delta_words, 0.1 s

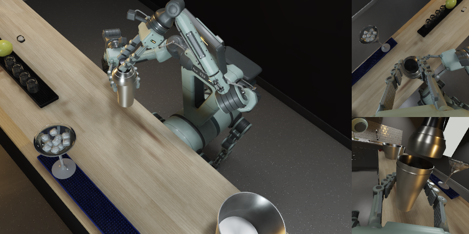R -67 843 795, 33 17 -93, -94 0 -33, 72. L -73 696 762, -58 81 -13, -21 0 98, 36. Camera 998, 11 78 61, 99 -14 0

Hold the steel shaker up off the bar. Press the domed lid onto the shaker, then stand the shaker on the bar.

R right 0 tipaway 0 close 10 L right 4 down 1 away 30 cw 2 close 36
